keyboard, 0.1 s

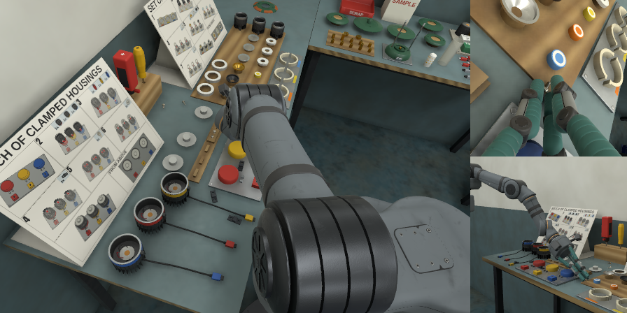R 110 702 765, 20 58 79, 15 -81 56, 11. Base. Camera 1521, 8 78 62, 99 -10 0

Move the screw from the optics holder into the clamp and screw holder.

> r9 j1 x4
